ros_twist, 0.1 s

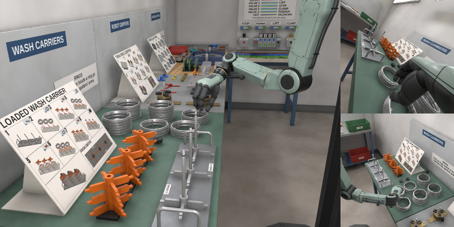R 478 -128 85, 22 26 -94, 62 70 34, 32, tips 20 30 149, 30 81 150, 8 81 149, -13 48 80. Base. Camera 409 1183 543, 16 -92 -35, -99 -16 -2

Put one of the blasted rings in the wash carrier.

twist: {linear: {x: -0.019, y: -0.093, z: -0.003}, angular: {x: 0.02, y: 0.00, z: -0.66}}
gripper: {position: 0.032}
thumb: {thumb_x: 0.000, thumb_y: 0.000, thumb_z: 0.000}
index: {index_x: 0.000, index_y: 0.000, index_z: 0.000}
middle: {middle_x: 0.000, middle_y: 0.000, middle_z: 0.000}
ring: {ring_x: 0.000, ring_y: 0.000, ring_z: 0.000}
cmd_vel: {linear: {x: 0.000, y: 0.000}, angular: {z: 0.00}}
